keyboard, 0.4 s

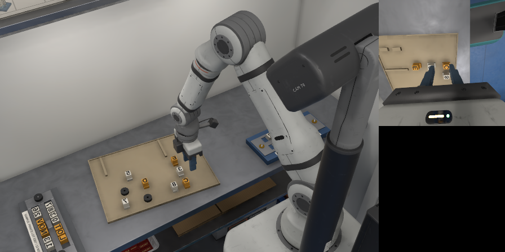R -43 1062 962, 1 100 1, 43 0 -90, 37. Base. Camera 1159, -3 68 73, 100 4 0

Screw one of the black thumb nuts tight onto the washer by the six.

> a93 f9 s50 q30
